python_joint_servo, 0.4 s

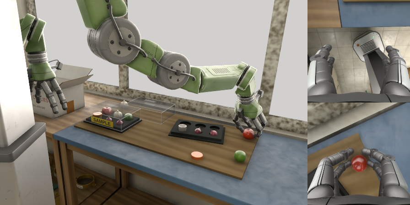R joints 58 16 34 38 24 -73 102, 416 -707 43, 27 -33 -90, -77 -63 0, 17, tips 18 -19 144, 18 15 143, -18 28 146, -18 -26 146. L joints -31 -54 81 85 127 141 -144, 314 46 159, 1 -5 -100, -50 -86 3, 126, tips 18 74 147, 18 -74 147, -18 -74 147, -18 74 147. Torso joints 717. Base. Camera -479 -357 455, 94 4 -33, 4 -100 2
right.servo_j([1.010, 0.283, 0.587, 0.658, 0.418, -1.281, 1.788])
right.gripper.move(0.017)
right.move_thumb(0.018, -0.019, 0.144)
right.move_index(0.018, 0.015, 0.143)
right.move_middle(-0.018, 0.028, 0.146)
right.move_ring(-0.018, -0.026, 0.146)
left.servo_j([-0.541, -0.948, 1.414, 1.483, 2.217, 2.469, -2.505])
left.gripper.move(0.126)
left.move_thumb(0.018, 0.074, 0.147)
left.move_index(0.018, -0.074, 0.147)
left.move_middle(-0.018, -0.074, 0.147)
left.move_ring(-0.018, 0.074, 0.147)
torso.move(0.717)
base.move(0.000, 0.000, 0.000)

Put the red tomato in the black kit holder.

right.servo_j([0.929, 0.072, 0.792, 0.807, 0.464, -1.459, 1.890])
right.move_middle(-0.018, 0.014, 0.142)
right.move_ring(-0.018, -0.014, 0.142)
